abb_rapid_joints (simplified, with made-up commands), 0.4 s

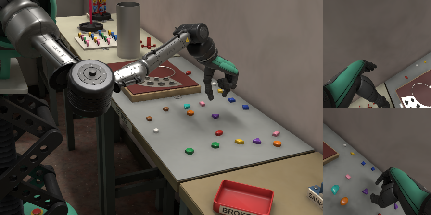R joints 42 59 -30 104 52 -67 24, 571 -314 78, 2 1 -100, 100 8 2, 17, tips 15 24 124, 15 69 125, 6 44 74, -10 40 66, -21 39 60. L joints 104 29 -56 86 60 -103 45, 587 119 371, 0 0 -100, -100 0 0, 96, tips 15 12 123, 21 -106 124, 4 -106 125, -13 -107 122, -28 -104 102. Torso joints 217. Base. Camera -35 -1288 563, 37 83 -42, 92 -39 3
T_ROB_R: MoveAbsJ [42.2,58.9,-29.7,103.6,51.6,-67.5,24.2], v10, fine, tool0;
T_ROB_R: g_MoveTo 17.1;
T_ROB_R: Set_thumb [15.2,24.4,124.1];
T_ROB_R: Set_index [15.3,69.2,124.9];
T_ROB_R: Set_middle [6.0,43.7,74.2];
T_ROB_R: Set_ring [-10.2,40.3,65.7];
T_ROB_R: Set_little [-21.5,39.2,59.6];
T_ROB_L: MoveAbsJ [103.5,29.4,-56.0,85.9,60.2,-102.7,44.7], v10, fine, tool0;
T_ROB_L: g_MoveTo 96.0;
T_ROB_L: Set_thumb [15.1,12.0,123.1];
T_ROB_L: Set_index [21.1,-105.7,124.2];
T_ROB_L: Set_middle [4.0,-106.2,125.3];
T_ROB_L: Set_ring [-12.5,-106.9,121.5];
T_ROB_L: Set_little [-28.1,-104.4,102.2];
Set_torso [217.2];
Set_base [0.0,0.0,0.0];

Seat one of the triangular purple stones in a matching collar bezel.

T_ROB_R: MoveAbsJ [40.1,55.7,-31.8,99.5,47.8,-62.4,23.4], v150, fine, tool0;
T_ROB_R: g_MoveTo 19.5;
T_ROB_R: Set_thumb [15.2,22.8,124.4];
T_ROB_R: Set_index [15.0,70.5,125.1];
T_ROB_R: Set_middle [5.9,43.7,74.6];
T_ROB_R: Set_ring [-10.3,40.4,64.9];
T_ROB_R: Set_little [-21.2,39.3,59.9];
